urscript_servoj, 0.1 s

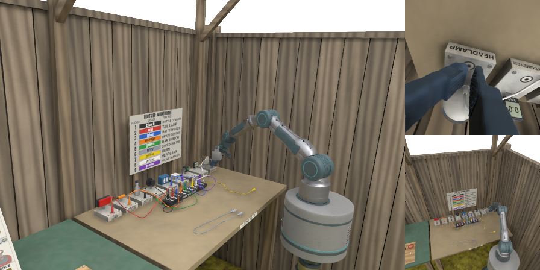R joints 24 56 70 24 30 -36, 780 -276 896, 48 1 -88, 9 99 6, 9. Torso joints 188. Base. Camera -178 1619 1619, 47 -85 -23, -87 -49 5
servoj([0.4141, 0.9851, 1.2146, 0.4124, 0.5182, -0.6268])
rq_move(229)
set_torso([0.188])
set_base([0.000, 0.000, 0.0000])

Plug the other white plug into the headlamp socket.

servoj([0.4154, 0.9976, 1.2030, 0.4122, 0.5286, -0.6292])
rq_move(240)
